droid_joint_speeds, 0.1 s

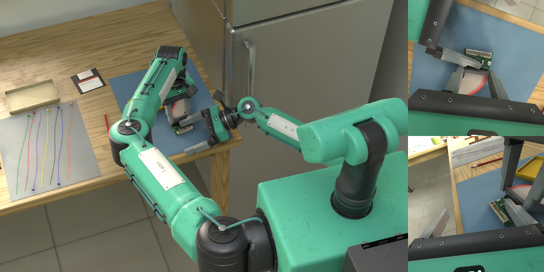R joints 46 1 -50 64 -91 50 -58, 664 189 21, 7 93 -37, 99 -10 -6, 110. L joints 82 20 -91 51 93 -90 43, 740 192 37, -17 -3 -99, -21 98 1, 47. Torso joints 586. Camera -576 450 1463, 64 -16 -75, -26 -97 -1

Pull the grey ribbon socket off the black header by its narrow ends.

[0.06, 0.03, -0.03, 0.14, -0.04, 0.01, 0.19, 0.00, 0.04, 0.03, 0.02, 0.07, 0.01, -0.05, 0.05, 0.66, 0.001]
